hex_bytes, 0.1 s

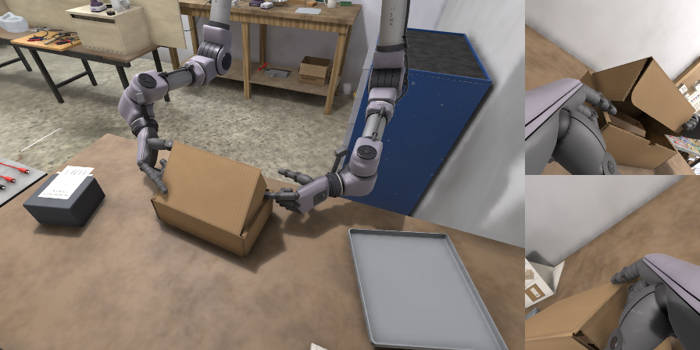R -204 440 478, 88 33 -33, -44 36 -82, 71, tips 15 -11 123, 26 107 124, 5 44 74, -11 40 66, -27 38 59. L 31 485 473, -89 17 42, 43 2 90, 68, tips 15 12 123, 25 -97 127, 5 -44 74, -11 -40 66, -27 -38 60. Base. Camera 561, 1 69 73, 100 -1 0

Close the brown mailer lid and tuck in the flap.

8047FA8068008008004B680080080080080080080080080080080080080080080081D8017E480F8057FD549800800800800800800800800800800800800800800800800800800
